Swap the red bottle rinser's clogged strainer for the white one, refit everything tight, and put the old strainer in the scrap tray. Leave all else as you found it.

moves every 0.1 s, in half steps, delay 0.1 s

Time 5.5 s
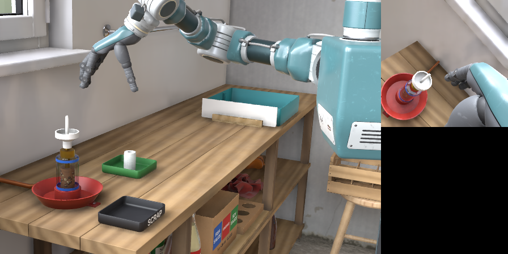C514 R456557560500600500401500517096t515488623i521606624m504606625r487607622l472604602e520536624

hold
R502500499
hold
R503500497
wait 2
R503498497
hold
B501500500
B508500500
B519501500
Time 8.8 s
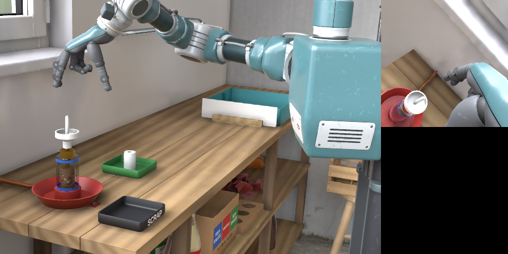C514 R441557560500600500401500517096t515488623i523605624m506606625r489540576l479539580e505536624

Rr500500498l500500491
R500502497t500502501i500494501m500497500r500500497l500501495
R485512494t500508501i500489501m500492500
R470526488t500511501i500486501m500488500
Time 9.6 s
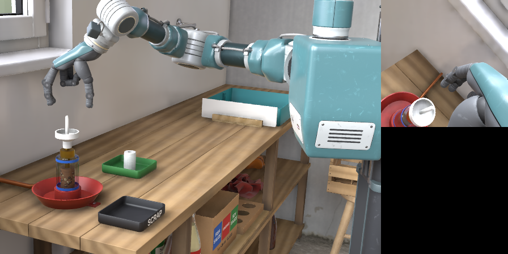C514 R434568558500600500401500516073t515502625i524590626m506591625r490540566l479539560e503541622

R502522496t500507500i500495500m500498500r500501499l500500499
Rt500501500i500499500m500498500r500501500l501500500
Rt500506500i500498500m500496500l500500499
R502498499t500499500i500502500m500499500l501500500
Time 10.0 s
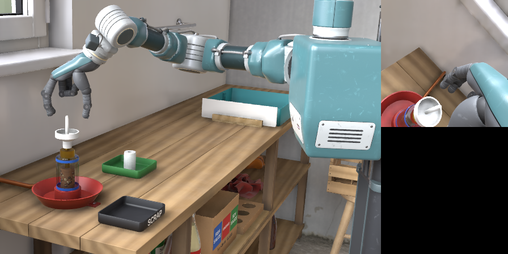C514 R434573557500600500401500516067t515506625i524587626m506589625r490541566l479539559e503544622

hold
Rm500501500
hold
R503496497
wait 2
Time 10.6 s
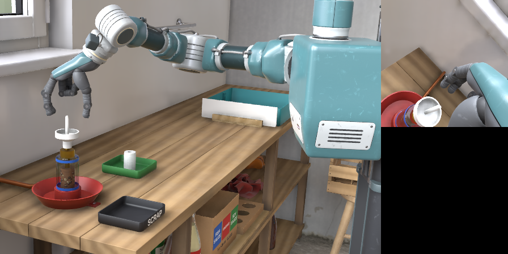C514 R434572557500600500401500516068t515505625i524588626m506588625r490541566l479539559e503544622

hold
R500518500t500502500i500499500m500498500
R498536501t500512500i499494500m500493499r500500498l500500499
R500546500t500504500i500499500m500498500r500499500l499500500
R502546499t500498500m500502500e504516502
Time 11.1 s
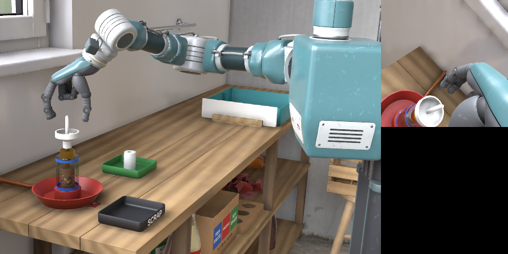C514 R433576558500600500401500516063t515508625i524587626m506586625r490541566l479539559e504546622

R500540497r500500501l500500501e504514502
R502532499501498502500t500502500i500498500m500497500e503514500
R502518499501496502500t500510500i500491500m500489500e505506506
R503506497500496500500i500489500m500488500e503502503
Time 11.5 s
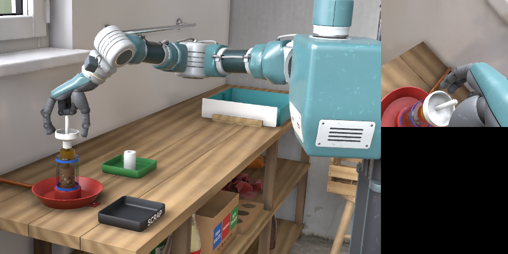C514 R433584558500600500401500515063t515508625i524587626m506587625r490540566l479539560e505549623

Rt500510500i500489500m500488500
R502498496500502500500t500499500i500499500m500499500
Rt501519496i499491498m500490497r500500498l500500499
R505498496500498500500t503540487i498481496m500481493r500500497l500500497
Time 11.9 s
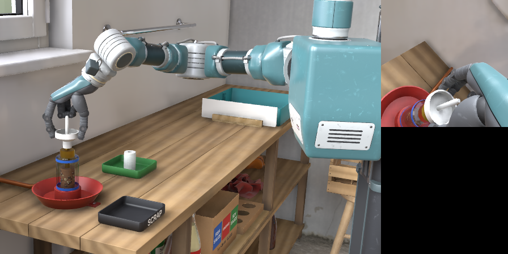C514 R433585558500600500401500514049t515515625i524578626m506578626r490540566l479539560e505549623

R503498497500496500500t506553476i497473492m499473489l501500497
Rt506551477r500500497
Rt506552475i497470491m500470488r500500497l501501498
Rl500500498
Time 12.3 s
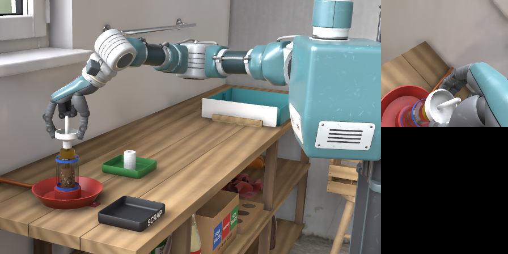C514 R433586558500600500401500513045t516518624i524578625m505578625r490540563l479539557e505549623

R502496499r500500497l500500498
R502486496l500500498
R502474496r500500497l500501498
R502464496
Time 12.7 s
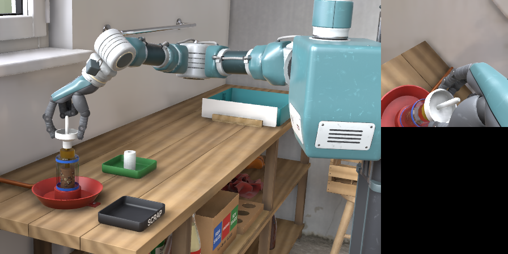C514 R433585558500600500401500514045t516518624i525577625m507578625r490540560l479540554e505549623

R505460496t505553475m498471489r500501498l500501498
R503472497
R500478500
R502486499r499501499l500501499
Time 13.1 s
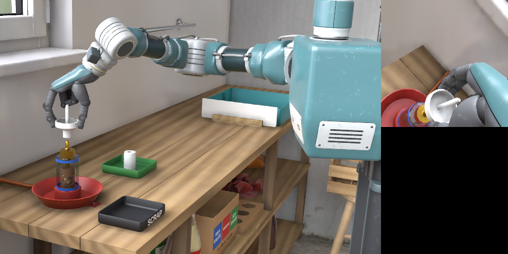C514 R433579557500600500401500513044t515518624i525577625m505577625r491541557l478541552e504547623

hold
R503498497
Rr500502499
R504498502t505550478i497472493m501473490
R515490516500508500500t504544483i497476494m501477492
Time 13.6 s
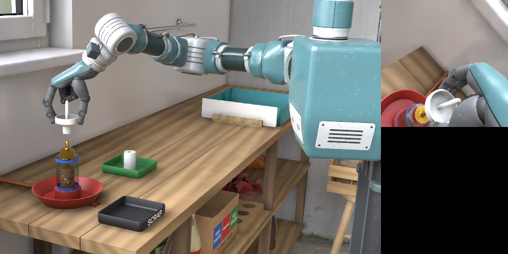C514 R433577558500600500401500513044t515518624i524577625m504577625r490542556l478542551e504546623

R529482536500516500500t503539486i497479495m501479493
R545484556500522500500t502536489i497480496m501480494
R556496573500524500500t502533490i498482496m501482494e554494551
R561514579500526500500t502532491i498483497m500483495
